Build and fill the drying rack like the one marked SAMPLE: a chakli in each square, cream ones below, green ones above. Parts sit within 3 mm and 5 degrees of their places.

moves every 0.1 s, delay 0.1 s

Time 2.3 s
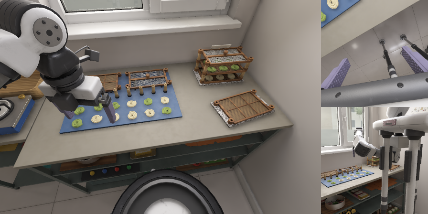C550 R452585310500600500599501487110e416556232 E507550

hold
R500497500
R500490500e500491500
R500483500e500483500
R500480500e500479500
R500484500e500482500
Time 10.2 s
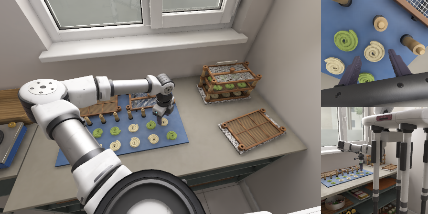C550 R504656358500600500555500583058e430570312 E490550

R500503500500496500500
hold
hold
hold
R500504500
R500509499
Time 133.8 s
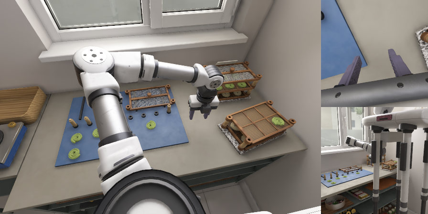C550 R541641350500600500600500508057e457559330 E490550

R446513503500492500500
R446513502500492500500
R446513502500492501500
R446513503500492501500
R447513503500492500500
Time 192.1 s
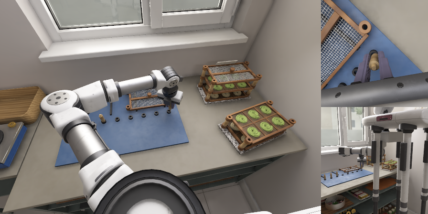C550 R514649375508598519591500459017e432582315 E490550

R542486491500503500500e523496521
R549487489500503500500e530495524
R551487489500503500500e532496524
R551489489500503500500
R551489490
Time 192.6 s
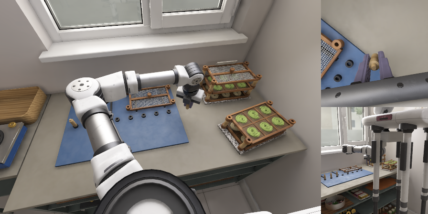C550 R538642370509598518589500454017e445580326 E490550

R552488490500502499500
R552488489500503499500
R551488489500503500500
R551488489500503500500
R552489489501503500500
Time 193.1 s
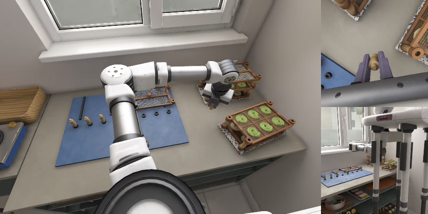C550 R566636363510598518587500450017e467576336 E490550

R552489489501503500500
R551491489500503499500
R551492489500503499500e548500504
R552494489500503500500e549500501
R553496488500503500500e550499498
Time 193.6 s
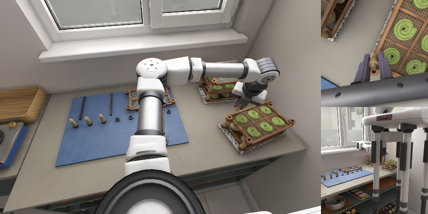C550 R590631358511598518584500446017e493574341 E490550

R553497489e551501495
R552498489501503499500
R552498489501503499500
R553498489500503500500
R553498489500503500500
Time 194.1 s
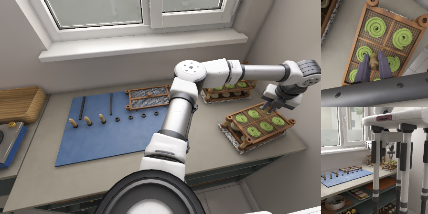C550 R622629351512598517581500441017e520574337 E490550

R552498489501503499500
R549498490501503499500
R545498491
R535499493500502500500
R523499495
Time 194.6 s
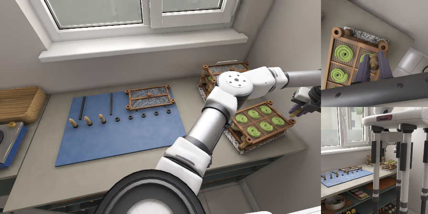C550 R647628345513598516578500438017e547574325 E490550

R510499499
R503500500
hold
hold
hold
R500508500
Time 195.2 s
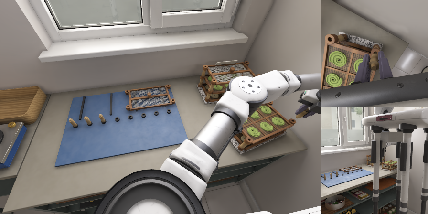C550 R652628344513598516578500437017e554574319 E490550

R500515500
R500516500
R499512500
R499510500
R500509500
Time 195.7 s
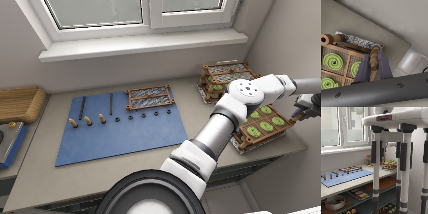C550 R651634344513598516578500437017e554577320 E490550

R500506500
hold
R500501500
hold
R500501500500500500513
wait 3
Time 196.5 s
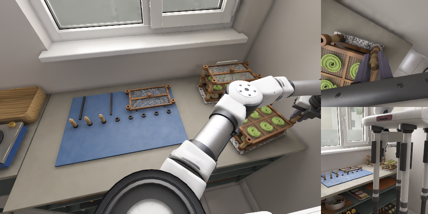C550 R652636344513598516578500437017e554578320 E490550

hold
hold
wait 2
R500490500
R500480500
R500473500
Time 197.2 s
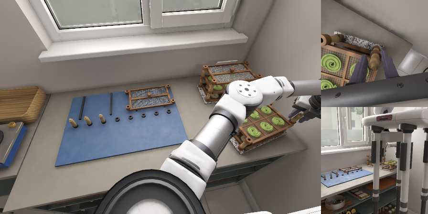C550 R651635344513598516578500437030e554578320 E490550

R498473500501499500500
R490475501501498500500
R479478502500497499500
R463487503500495499500
R451496503501494499504
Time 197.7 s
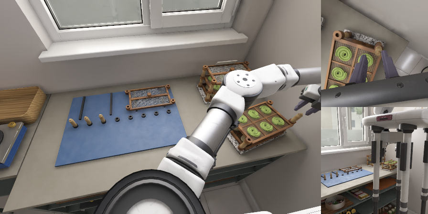C550 R647622344513598517579500439030e549571323 E490550

R444502503501494500500e444499529
R443504503501495500500
R443505504501495500500
R443506504501494500500
R443506504500494500500
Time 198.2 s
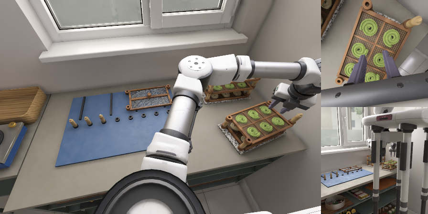C550 R619622346513597522585500447034e520569337 E490550

R443506504500495500500
R443506504501495500500
R443505503501494500500e444503500
R443505503501494500500
R443505504501494500500
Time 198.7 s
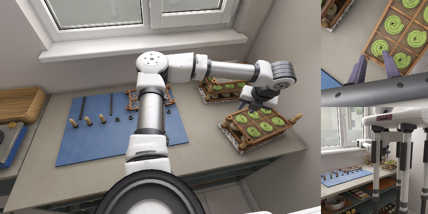C550 R588625348512596525590500456034e490569340 E490550

R443505504501495499500
R443505504500495499500
R443505504500494500500
R444505503501494500500e449506478
R444505503502495500500
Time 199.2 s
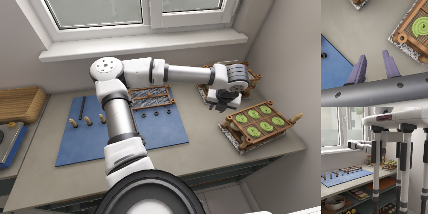C550 R558627351511595528594499466034e460569333 E490550

R443505504501495500500
R443505504501494500500
R444505503501494500500
R444505503501495500500e457505458
R443505504501495500500e460508455
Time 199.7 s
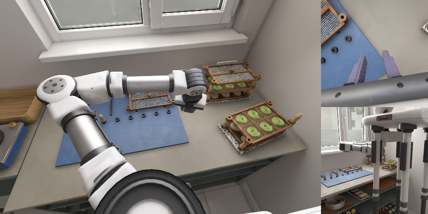C550 R528630353508595531597499476034e433572316 E490550

R443505504501494500500
R444504504502494500500
R444505503502494501500
R443505503501495501500
R443505504501495500500e481507452
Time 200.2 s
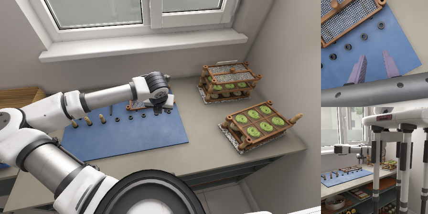C550 R497632355505594535599500486034e415575290 E490550

R443505504501494500500e484508454
R443505504502494500500e488506456
R444504504502494500500e491504460
R444505503501495500500e494507464
R443505504501495500500e496507468
